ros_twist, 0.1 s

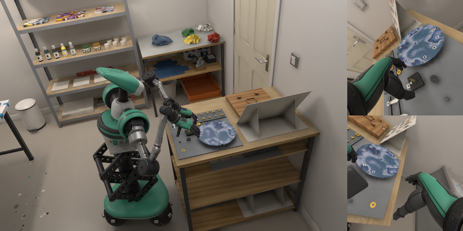R 331 -433 181, 0 1 -100, 91 -43 0, 96, tips 15 -12 123, 21 106 124, 4 106 125, -13 107 122, -28 104 102. L 422 -247 92, 0 0 -100, -98 20 0, 76, tips 15 -2 125, 23 -92 125, 6 -92 125, -10 -40 66, -22 -39 60. Base. Camera -164 -1592 1246, 28 76 -59, 90 -42 -12

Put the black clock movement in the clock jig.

right_twist: {linear: {x: 0.000, y: 0.000, z: 0.000}, angular: {x: 0.00, y: 0.00, z: 0.00}}
right_gripper: {position: 0.096}
right_thumb: {thumb_x: 0.000, thumb_y: 0.000, thumb_z: 0.000}
right_index: {index_x: 0.000, index_y: 0.000, index_z: 0.000}
right_middle: {middle_x: 0.000, middle_y: 0.000, middle_z: 0.000}
right_ring: {ring_x: 0.000, ring_y: 0.000, ring_z: 0.000}
right_little: {little_x: 0.000, little_y: 0.000, little_z: 0.000}
left_twist: {linear: {x: 0.001, y: -0.003, z: -0.124}, angular: {x: 0.00, y: 0.00, z: 0.00}}
left_gripper: {position: 0.076}
left_thumb: {thumb_x: 0.000, thumb_y: 0.000, thumb_z: 0.000}
left_index: {index_x: 0.000, index_y: 0.000, index_z: 0.000}
left_middle: {middle_x: 0.000, middle_y: 0.000, middle_z: 0.000}
left_ring: {ring_x: 0.000, ring_y: 0.000, ring_z: 0.000}
left_little: {little_x: 0.000, little_y: 0.000, little_z: 0.000}
cmd_vel: {linear: {x: 0.000, y: 0.000}, angular: {z: 0.00}}
